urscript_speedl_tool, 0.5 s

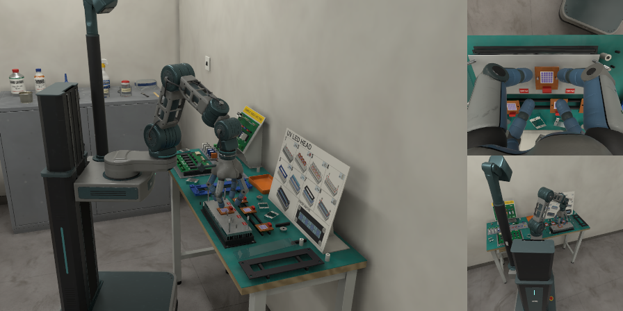R -5 697 1396, 1 100 -1, 42 0 91, 62, tips 0 -41 157, 40 0 157, 0 40 157, -40 0 157. Base. Camera 792, 1 36 93, 100 -3 0

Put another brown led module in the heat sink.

speedl(in_tool([-0.225, 0.010, -0.055, -0.01, 0.00, -0.04]), a=5)
rq_move(156)
set_thumb([0.000, 0.000, 0.000])
set_index([0.000, 0.000, 0.000])
set_middle([0.000, 0.000, 0.000])
set_ring([0.000, 0.000, 0.000])
set_base([0.000, 0.000, 0.000])
